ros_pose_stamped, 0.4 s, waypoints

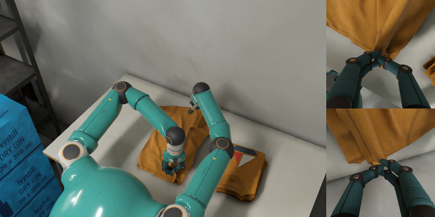R 714 82 102, 41 28 -87, -6 96 28, 0, tips 0 -1 144, 12 6 147, -12 -3 145. L 370 -13 58, 1 9 -100, 63 -78 -7, 0, tips 0 2 144, 12 -8 145, -12 -7 145. Camera -362 -589 1327, 55 46 -70, 60 -80 -5
right_pose: {position: {x: 0.7136, y: 0.0823, z: 0.1025}, orientation: {x: -0.001, y: 0.967, z: 0.144, w: 0.210}}
right_gripper: {position: 0.0000}
right_thumb: {thumb_x: 0.0000, thumb_y: -0.0014, thumb_z: 0.1442}
right_index: {index_x: 0.0115, index_y: 0.0057, index_z: 0.1472}
right_middle: {middle_x: -0.0115, middle_y: -0.0026, middle_z: 0.1449}
left_pose: {position: {x: 0.3699, y: -0.0126, z: 0.0583}, orientation: {x: -0.942, y: -0.331, z: -0.021, w: 0.042}}
left_gripper: {position: 0.0000}
left_thumb: {thumb_x: 0.0000, thumb_y: 0.0018, thumb_z: 0.1439}
left_index: {index_x: 0.0115, index_y: -0.0077, index_z: 0.1453}
left_middle: {middle_x: -0.0115, middle_y: -0.0075, middle_z: 0.1447}

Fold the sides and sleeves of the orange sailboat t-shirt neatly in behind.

right_pose: {position: {x: 0.7100, y: 0.1093, z: 0.0773}, orientation: {x: -0.018, y: 0.968, z: 0.138, w: 0.208}}
right_thumb: {thumb_x: 0.0000, thumb_y: 0.0250, thumb_z: 0.1264}
right_index: {index_x: 0.0115, index_y: -0.0200, index_z: 0.1326}
right_middle: {middle_x: -0.0115, middle_y: -0.0219, middle_z: 0.1326}
left_pose: {position: {x: 0.3692, y: -0.0031, z: 0.0482}, orientation: {x: -0.897, y: -0.440, z: -0.014, w: 0.041}}
left_thumb: {thumb_x: 0.0000, thumb_y: -0.0232, thumb_z: 0.1262}
left_index: {index_x: 0.0115, index_y: 0.0130, index_z: 0.1340}
left_middle: {middle_x: -0.0115, middle_y: 0.0109, middle_z: 0.1347}
